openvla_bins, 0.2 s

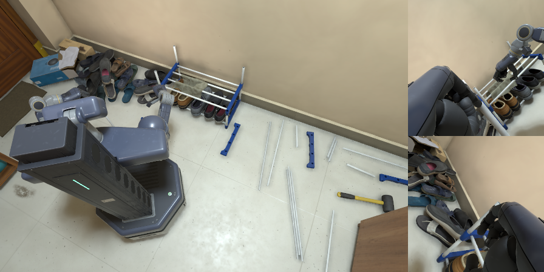R -296 -260 1539, -12 19 98, -45 -88 11, 18, tips 17 23 107, 17 70 108, 6 43 74, -10 41 66, -21 39 60. L -619 -186 1291, 48 20 86, -66 73 20, 0, tips 21 -44 80, 15 -61 128, 6 -44 75, -10 -40 67, -22 -38 60. Base. Camera 1586, -5 -48 -88

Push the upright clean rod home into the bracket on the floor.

128 128 128 128 128 128 50 128 128 128 128 128 128 128 128 128 128 128 128 128 128 128 129 127 128 128 128 128 0 128 128 128 128 130 126 128 128 128 128 128 128 128 128 128 128 128 128
